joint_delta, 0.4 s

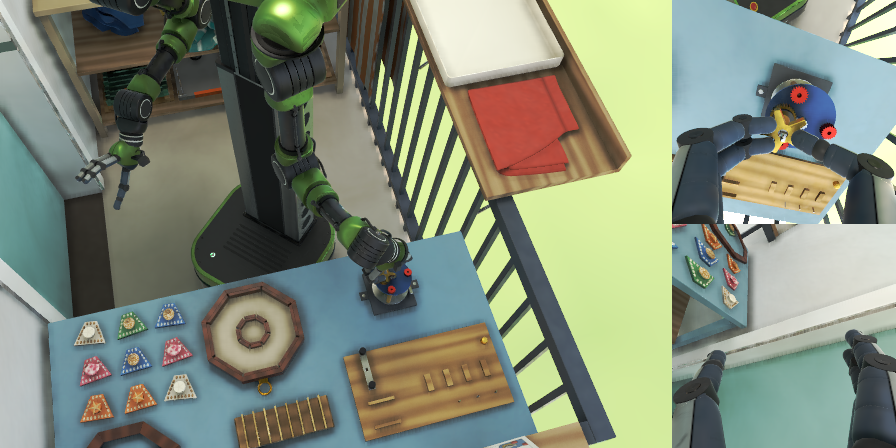R joints -10 -45 138 7 -49 12, 391 -169 225, 99 7 -15, 16 -26 95, 126, tips 0 -75 146, 12 74 147, -12 74 147. L joints 62 -5 118 -41 -104 -109, 176 557 140, 0 0 -100, -84 55 0, 14, tips 0 16 128, 12 -16 131, -12 -16 130. Torso joints 756. Base. Camera 810 724 1674, -40 -20 -89, -51 86 3

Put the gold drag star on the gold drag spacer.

R501500500501499499500t500500500i500500500m500500500 L497498494501502506524t500517501i500484500m500485500
